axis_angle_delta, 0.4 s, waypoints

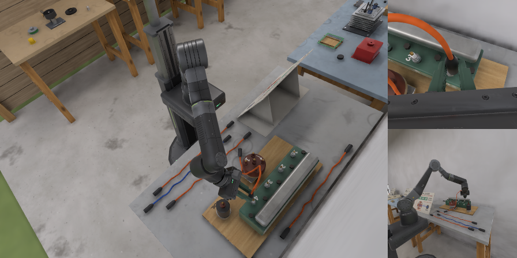R 670 -287 1047, 65 33 -68, 47 -88 2, 19. Base. Camera 873 -585 1976, -50 32 -80, 68 72 -14

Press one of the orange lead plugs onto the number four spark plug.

position: 0.7 0.9 -1.0; rotation: 0.68 -0.67 -0.31 3.3; gripper: 0.1
base: 0.0 0.0 0.0
